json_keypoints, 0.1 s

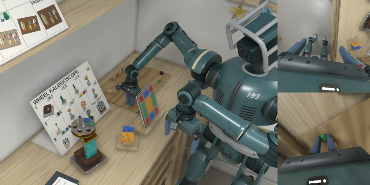R 127 -589 25, 0 0 -100, 3 -100 0, 21. L 415 -31 339, 0 0 -100, 0 -100 0, 110. Base. Camera 1119 415 1145, -58 -55 -60, -72 69 6
{"right": {"points": [127.2, -589.1, 144.9, 126.9, -569.1, 24.8, 128.0, -609.7, 24.9]}, "left": {"points": [415.2, -31.1, 458.7, 415.2, -96.1, 338.7, 415.3, 33.9, 338.7]}, "base": [0.0, 0.0, 0.000]}

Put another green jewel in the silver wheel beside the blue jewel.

{"right": {"points": [127.7, -589.3, 159.4, 127.4, -572.2, 39.3, 128.3, -607.0, 39.4]}, "left": {"points": [415.1, -31.4, 458.9, 415.1, -96.4, 338.9, 415.1, 33.6, 338.9]}}
